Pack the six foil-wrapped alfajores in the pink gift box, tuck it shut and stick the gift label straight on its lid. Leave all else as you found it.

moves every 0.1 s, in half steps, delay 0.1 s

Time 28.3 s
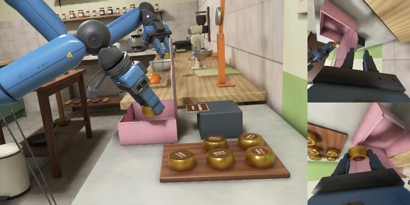C514 R496549429551582526455500589055e391524397 L510523504531571436590500543029e420509518

R514500586500534500500
R513502588502534499500
R508504588502536499500
R504506589500536500500
R501506589501534502500
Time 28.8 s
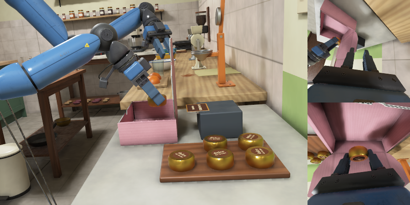C514 R499551453557582507487501599055e399521408 L510523504531571436590500544029e420509518

R500506584503532500500
R499506566502526499500
R499504546500518500500
R498500521
R499498506
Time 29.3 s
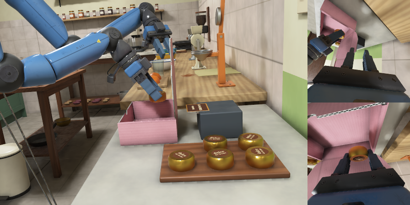C514 R499552469557582495507501600055e406517419 L510524504531571436590500544029e420509518

hold
hold
R506516498
R512534499
R518550497
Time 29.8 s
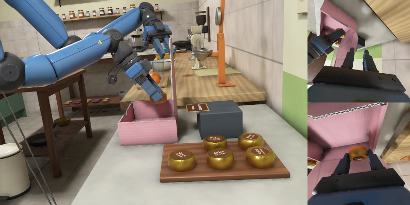C514 R500556469557582496507500600055e407517419 L510523504531571436590500544029e420509518

R520556497
R516550498
R510540497502500499510
R506532498500500500504
R503528500500500500500
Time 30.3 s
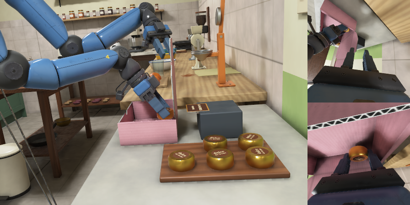C514 R504569468557582495507501600055e409516420 L510523504531571436590500544029e420509518

R501516502
R499504498500500500496
hold
hold
R498500501
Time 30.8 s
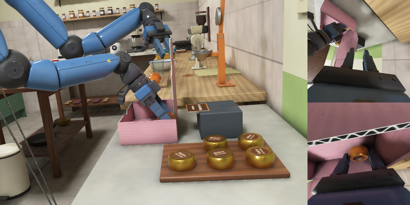C514 R504571468557582496507500600060e409516420 L510523504531571436590500543029e420509518

hold
hold
hold
R499480498
R494456499
R484438495
